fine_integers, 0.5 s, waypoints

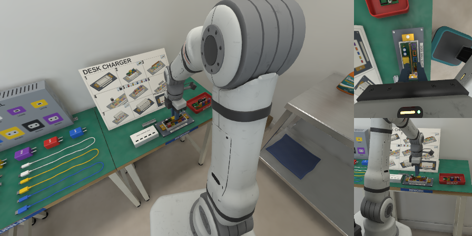R 484 70 872, 1 1 -100, -92 -40 -1, 19. Camera 1 138 1390, 66 -11 -74, -16 -99 0
48426,6964,87158,-26193,17120,-114,1882

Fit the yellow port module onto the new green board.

58015,-7375,86829,-26575,16667,-156,1882
